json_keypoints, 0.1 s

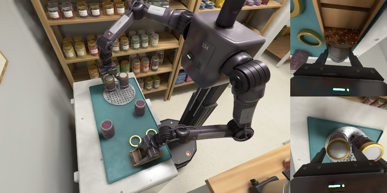R 522 -343 982, 0 0 -100, -97 -26 0, 86. L 481 219 908, 62 0 -79, -1 100 0, 66. Base. Camera 599 457 1729, -27 -58 -77, -93 35 7
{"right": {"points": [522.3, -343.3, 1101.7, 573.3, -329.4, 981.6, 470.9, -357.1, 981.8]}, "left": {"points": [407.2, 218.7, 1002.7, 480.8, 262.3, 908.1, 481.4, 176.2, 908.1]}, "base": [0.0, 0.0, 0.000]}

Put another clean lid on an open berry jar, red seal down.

{"right": {"points": [522.5, -343.9, 1105.5, 573.7, -330.0, 985.5, 471.3, -357.6, 985.5]}, "left": {"points": [407.7, 219.1, 1009.1, 481.2, 259.8, 914.6, 481.8, 179.8, 914.5]}}
